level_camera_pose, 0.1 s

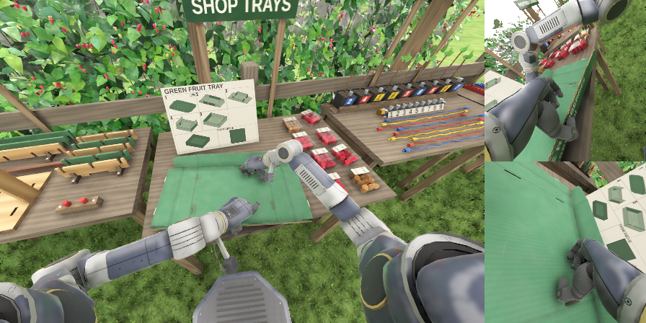R 46 581 415, 0 100 1, -90 0 44, 28, tips 14 17 106, 16 77 107, 6 43 74, -10 40 66, -21 39 59. L 15 533 211, 22 96 19, -70 29 -65, 32, tips 19 -14 108, 16 -78 108, 6 -44 75, -10 -40 66, -21 -39 59. Base. Head -6 49. Camera 580, 0 75 66, 100 0 0
R511645354500600501410500544028t500500500i500500500m500500500r500500500l500500500 L504633303522596519430529435032t500500500i500500500m500500500r500500500l500500500 B500500500 E500500

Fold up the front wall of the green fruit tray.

R511647353500600500410500543031t505497501i500500501 L503633310521596520429529435027t494495497l501500500
